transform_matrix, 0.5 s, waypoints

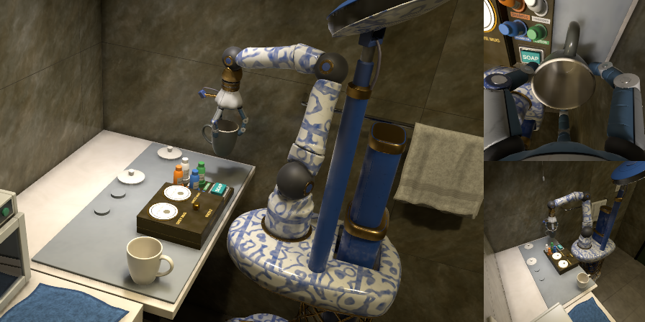R 346 -204 1045, 1 -1 -100, -35 -94 0, 82, tips 0 -51 147, 43 23 147, -42 23 146. Base. Camera -69 1313 1798, 19 -85 -48, -95 -28 11
matrix: 0.936 -0.352 0.007 0.346 -0.352 -0.936 -0.007 -0.204 0.009 0.004 -1.000 1.045; gripper: 0.082; thumb: 0.000 -0.051 0.147; index: 0.043 0.023 0.147; middle: -0.042 0.023 0.146
base: 0.000 0.000 0.000

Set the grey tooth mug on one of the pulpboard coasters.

matrix: 0.936 0.353 0.003 0.362 0.353 -0.936 -0.001 -0.127 0.003 0.002 -1.000 1.059; gripper: 0.067; thumb: 0.000 -0.035 0.145; index: 0.017 0.011 0.141; middle: -0.016 0.009 0.140
